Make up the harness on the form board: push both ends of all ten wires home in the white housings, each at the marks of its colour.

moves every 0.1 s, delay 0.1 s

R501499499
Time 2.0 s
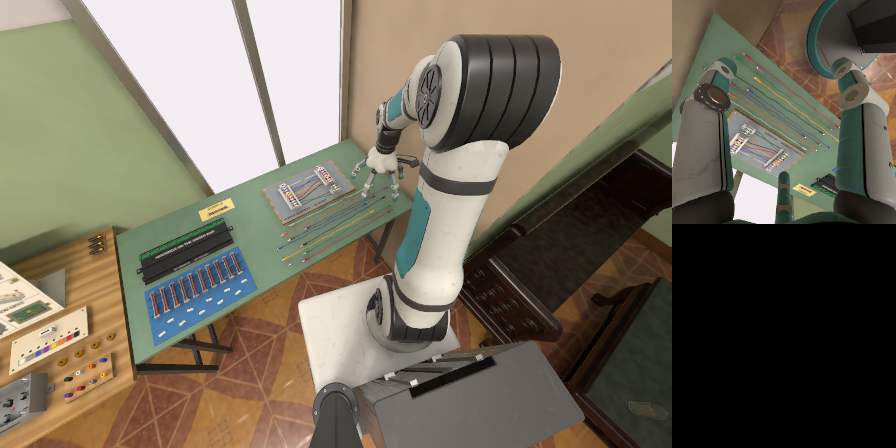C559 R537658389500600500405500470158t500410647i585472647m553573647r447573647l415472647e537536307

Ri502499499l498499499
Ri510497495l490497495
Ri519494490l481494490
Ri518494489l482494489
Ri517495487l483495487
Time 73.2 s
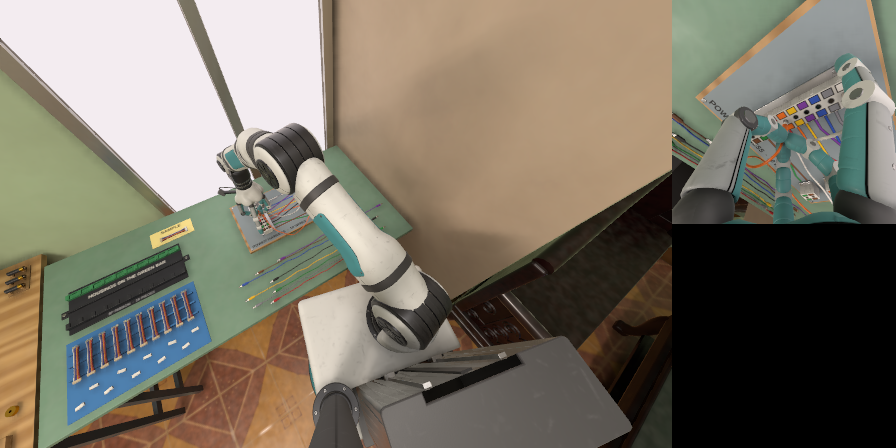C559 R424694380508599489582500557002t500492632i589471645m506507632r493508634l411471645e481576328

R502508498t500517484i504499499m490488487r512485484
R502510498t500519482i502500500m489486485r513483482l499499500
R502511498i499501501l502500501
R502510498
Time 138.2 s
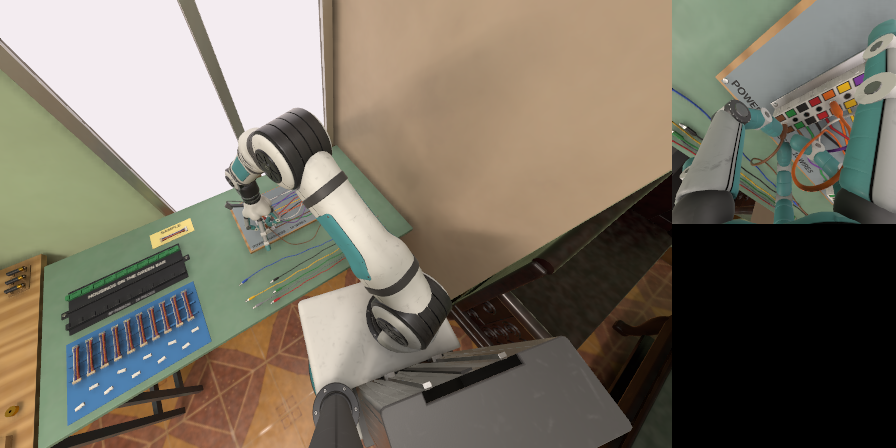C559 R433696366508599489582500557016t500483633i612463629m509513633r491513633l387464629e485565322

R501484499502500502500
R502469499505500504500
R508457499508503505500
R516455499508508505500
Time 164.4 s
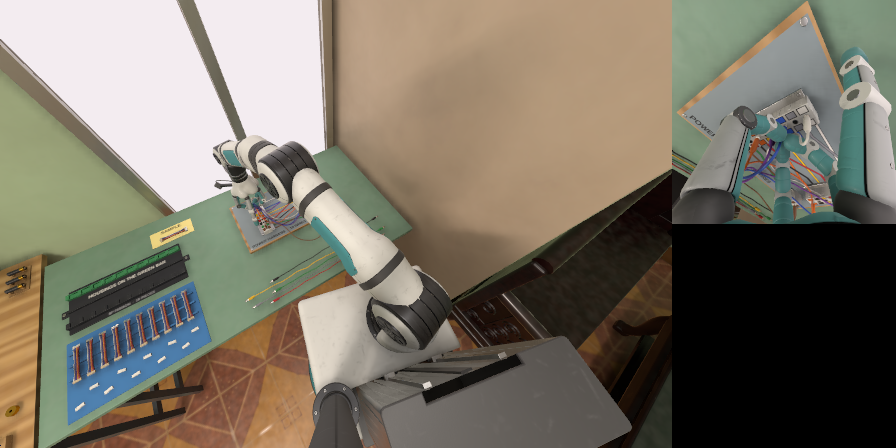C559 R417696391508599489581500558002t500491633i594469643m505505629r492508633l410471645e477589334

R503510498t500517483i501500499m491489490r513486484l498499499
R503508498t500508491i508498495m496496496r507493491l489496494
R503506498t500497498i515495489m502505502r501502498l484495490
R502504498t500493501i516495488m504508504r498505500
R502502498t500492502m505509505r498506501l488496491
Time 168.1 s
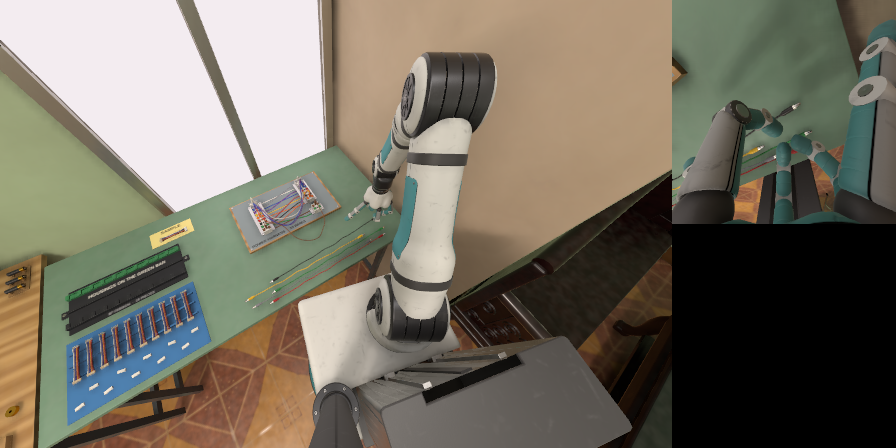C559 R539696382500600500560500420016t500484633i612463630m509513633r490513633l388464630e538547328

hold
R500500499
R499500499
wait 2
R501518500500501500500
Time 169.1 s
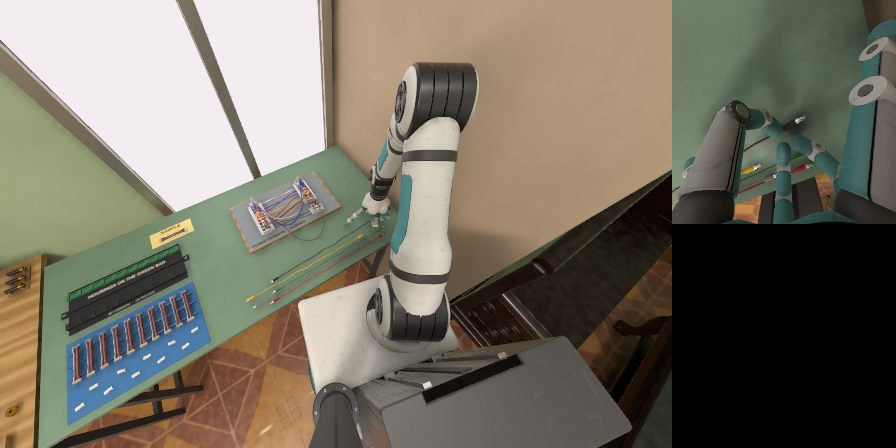C559 R539709382500600499559499419016t500484633i612463630m509513633r490513633l388464630e538556337

hold
hold
Rt500501501m499499501r501499501
Rt500504501m498497501r503497501
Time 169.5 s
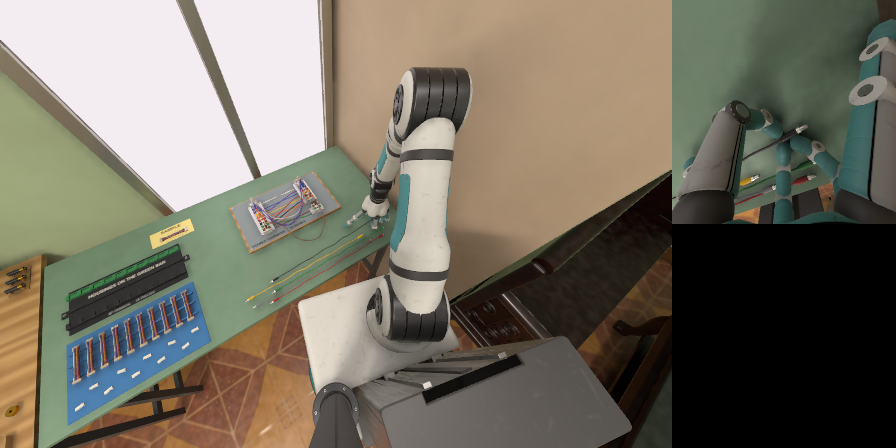C559 R539710383500600500559500419015t500485632i612463630m509512632r491512632l388464630e538556338

Rm497496501
Rt500504500m497496500r503496500
Rt500505500m497496500r503496500
Rt500499500m500501500r503496500
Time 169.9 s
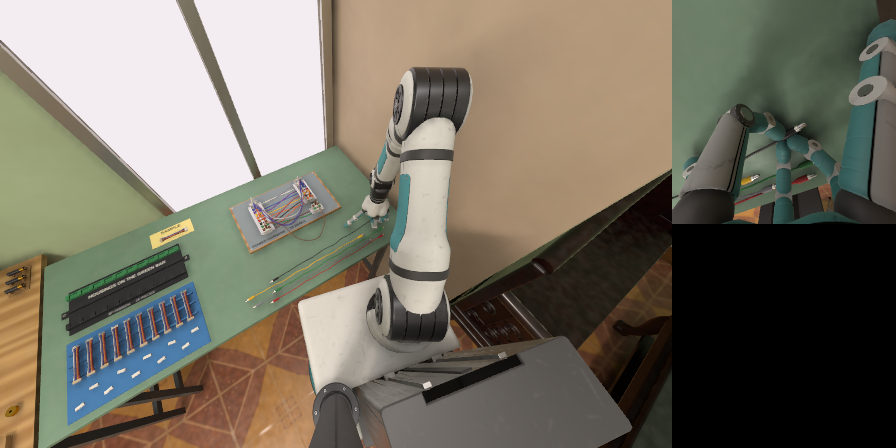C559 R539710383500600500558499419005t500490632i612463630m507509633r493508633l388464630e538556338

Rt500501500m499499500r501500500
Rt500504498i499500501m497497498r502498498l501500501
Rt500507496i496501503m496495496r503496496l504501503
Rt500507495i493502506m495494495r504495495l507502506
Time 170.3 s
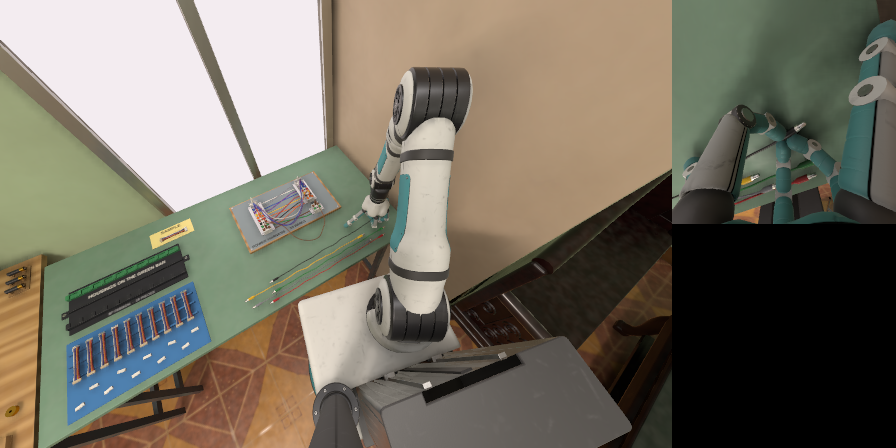C559 R539710382500600500558499419004t500491632i610464632m507509632r494508632l390464632e538556338

Rt500504497i494502505m497496497r503497497l506502505
Rt500503498i494502505m497497498r503498498l506502505
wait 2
R497485498502495502500i496501503l504501503
R492469498503490503500
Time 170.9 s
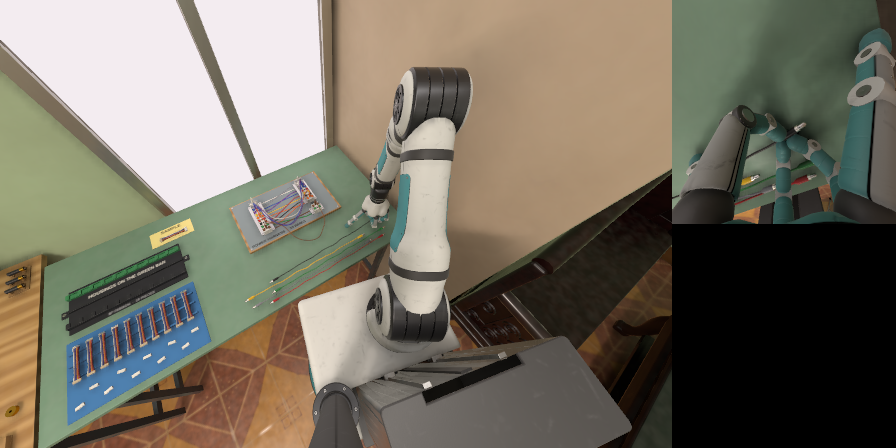C559 R538708382499600501561501421005t500491632i605466636m507509633r494508633l395466636e538554335

R488457498504484504500
R483454498505479505500i498501501l502501501
R474464497505472507500
R467478496503466507500t500504497i496502503m497496497r503497497l504501503
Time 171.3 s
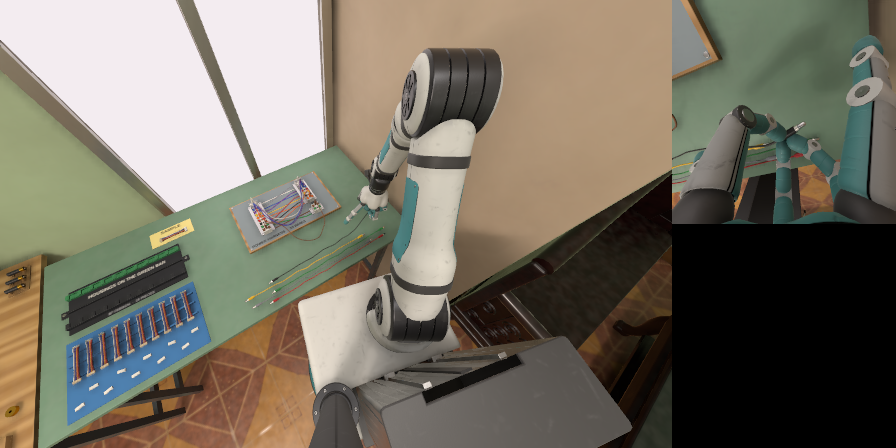C559 R530690382490599507582512444004t500491632i602467638m507509633r494508632l398467638e536543322

R463489496502464507500t500505496i494502504m496495496r504496496l506502504
R461495496501464507500
R461497496500463508500t500506496i495502503l504502503
R461497496500463508500t500506495i495502503m495494495r504495495l505502503
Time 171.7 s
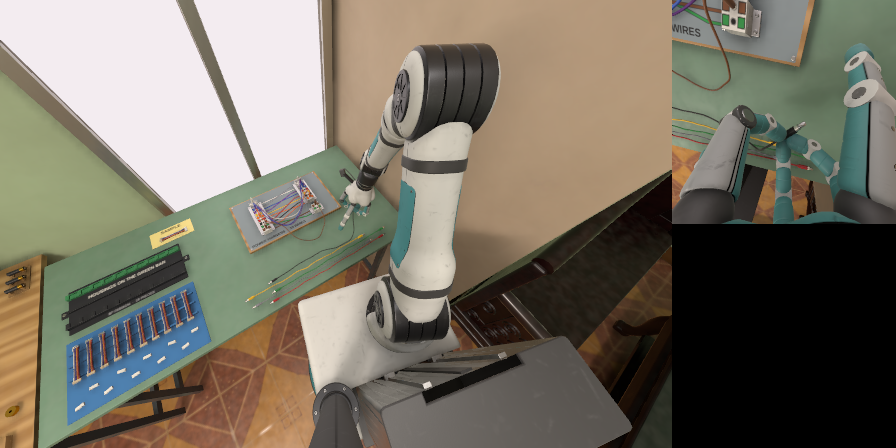C559 R513687380479598499598521495004t500491632i597469641m507509633r494508632l403469641e532543321

R462498496499463507500
R462499496497464507500i495501502
R463505498496467506500m496494495l503501501
R467512501495472504500i497501501
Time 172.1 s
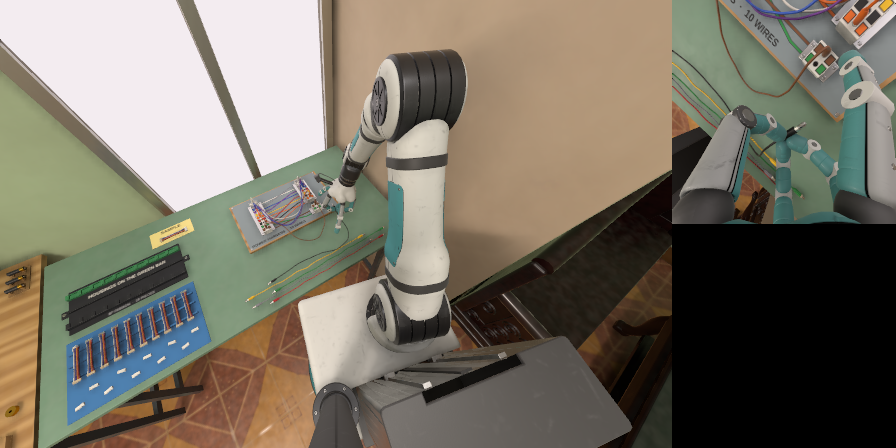C559 R496688378474595483584531544004t500491632i591470644m506509633r494508632l408470644e525548327

R478522504495483501500l503501501
R489529507496494499500
R495529508496499498500
R497525507497500498500
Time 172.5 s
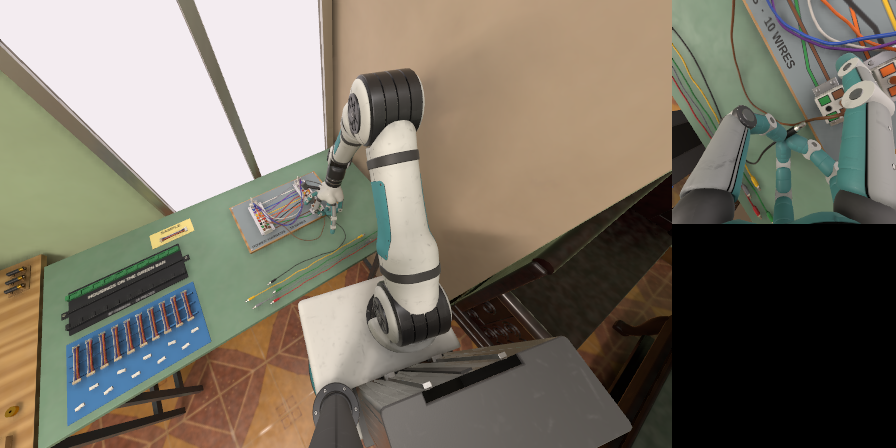C559 R489699380479594472577534555004t500491632i590471645m506509633r494508632l410471645e519559338

R499514504499501499500
R500504501500501500500
R501499499
hold
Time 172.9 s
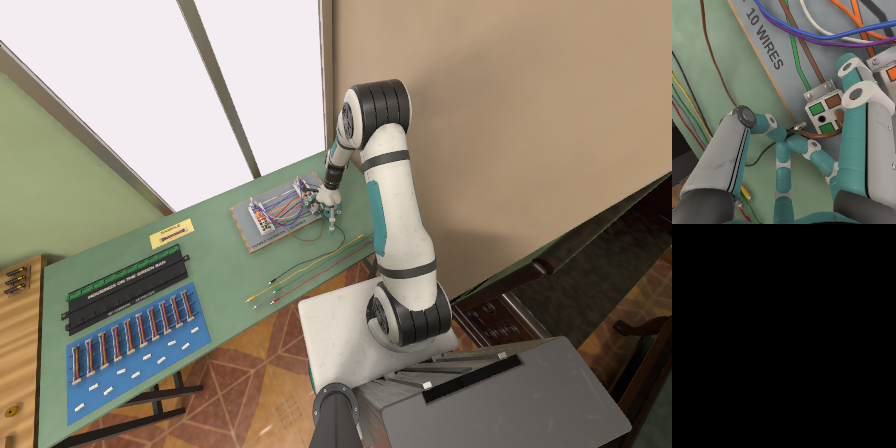C559 R488703382479593471577534554004t500491632i590471645m506509633r494508632l410471645e518563341

hold
hold
R502499500
hold
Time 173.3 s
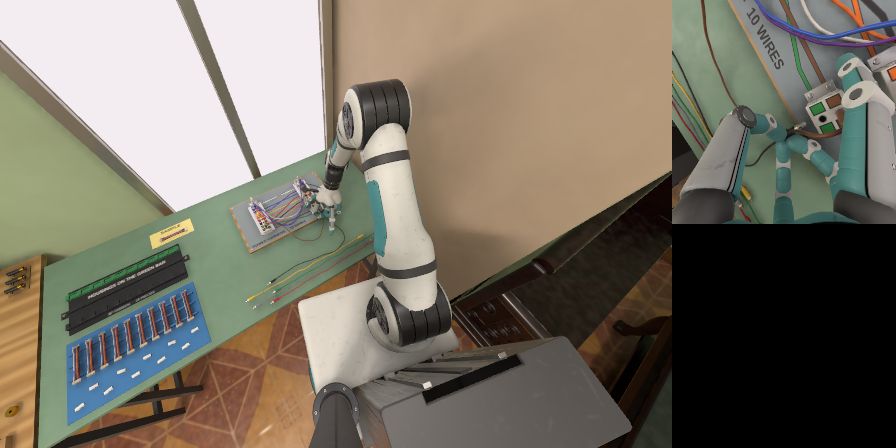C559 R488703382479593471577534554004t500491632i590471645m506509633r494508632l410471645e518563341

hold
hold
R500500504
R498501507
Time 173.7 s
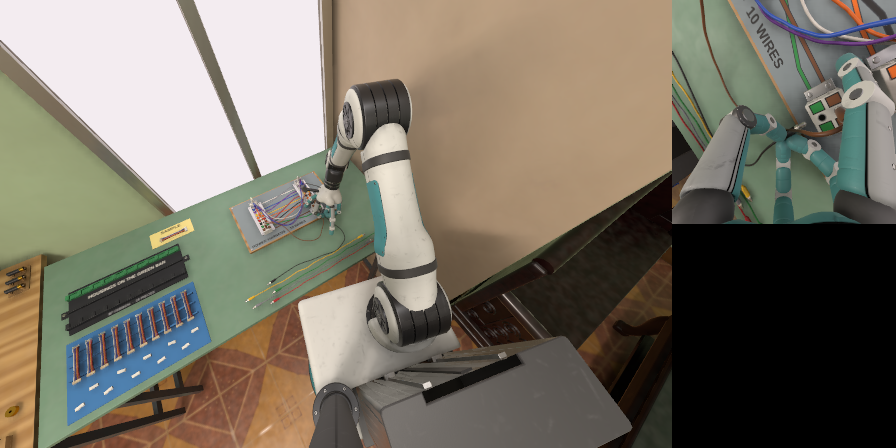C559 R488703383479593471577534554004t500491632i590471645m506509633r494507632l410471645e518563341

R497498505
R497494502
R497492501
R497492503
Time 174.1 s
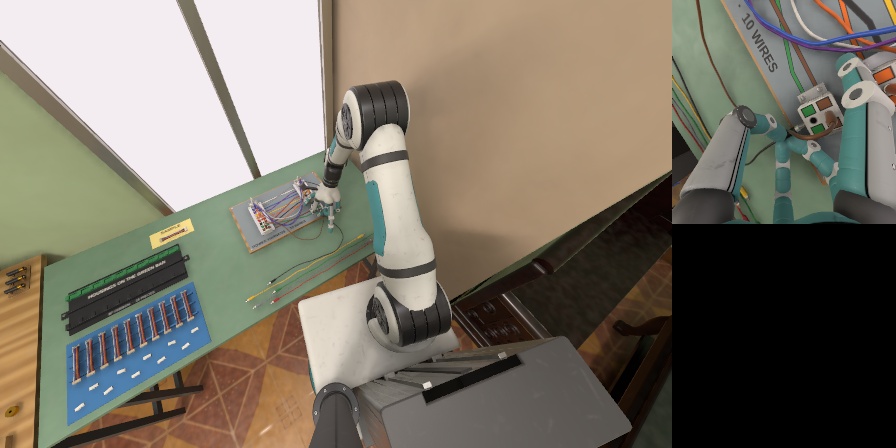C559 R487702384480593471577534554004t500491632i590471645m505510633r493507632l410471645e517563341

R498492504
R499492505
R499493506
R499494506
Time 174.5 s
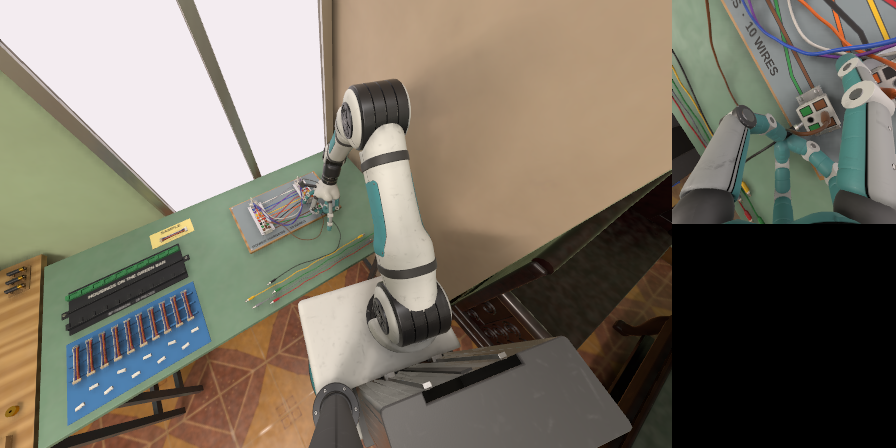C559 R486699385480593470577534554005t500490632i590471645m504511634r493506631l410471645e518563341

R498494507
R499495506t500506496i499500501r505497498
R500496504t500505497m498497498r504497498
R500496504
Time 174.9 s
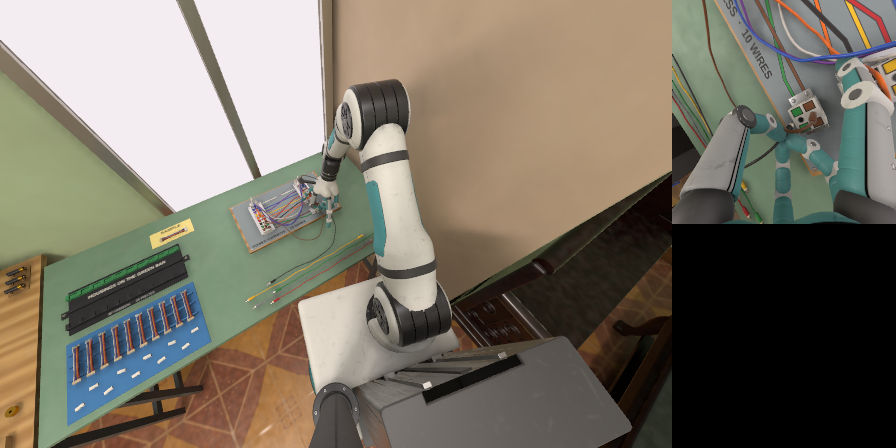C559 R486697388479593471577534554003t500491633i589471645m506507632r493507632l410471645e518563341

R499497505m497497497
R499498505t500503498i501500499m498498498r503498498
R499499504i503499498l498499499
R500497502i505499498l496499498
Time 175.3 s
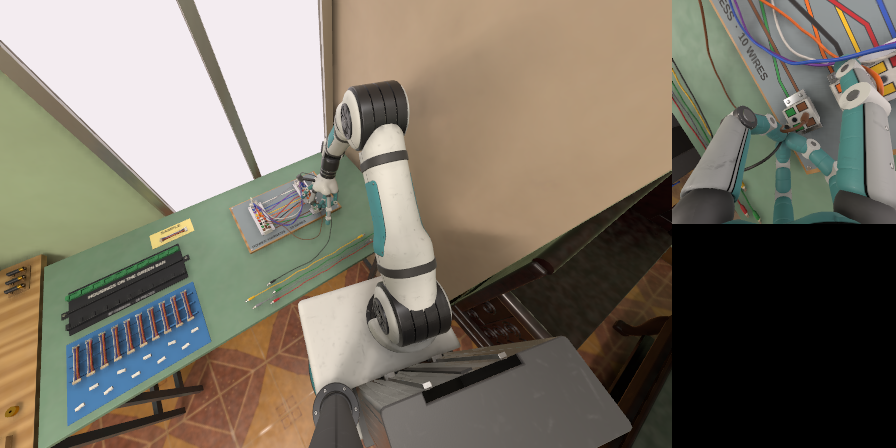C559 R485697390479593471577534554003t500491633i589471645m506507633r493507632l410471645e517564341

R504486495502500498500i505498498l496498498
R509473487504500497500l497499498
R511463482505500496500m497498498l498499499
R510461483506500495500t500504497i499500500m497497497r504497497l500500501
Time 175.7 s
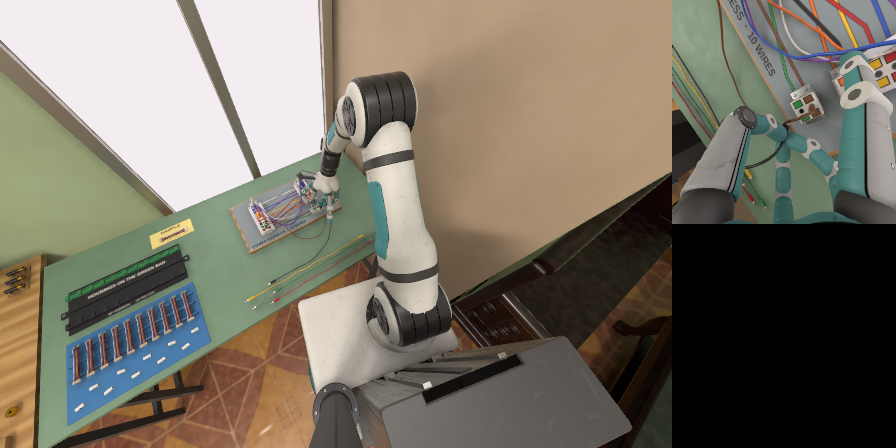C559 R488687386483595475579528555003t500491633i594469643m507507633r493507632l406470642e519554333

R500464498508500492500m496497497r504496497l502501502
R488470516510500490500t500505496i498501501m496496496l504501502
R479482531509500491500i497501501r505495496l502501501
R474494540507500493500l502500500
